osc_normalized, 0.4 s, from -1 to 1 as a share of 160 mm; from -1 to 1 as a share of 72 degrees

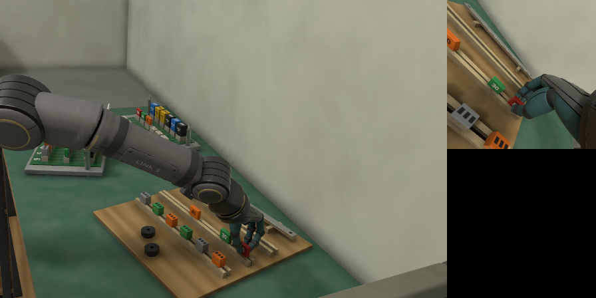R 651 -175 42, 5 1 -100, 97 23 5, 8, tips 13 29 105, 20 51 105, 5 50 105. Base. Camera 199 -850 590, 45 80 -39, 89 -45 11

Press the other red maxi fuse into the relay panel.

[0.000, 0.000, 0.000, 0.000, 0.000, 0.000, 1.00, 0.003, 0.020, -0.009, -0.002, -0.008, 0.001, 0.003, -0.002, 0.001, 0.000, 0.000, 0.000]
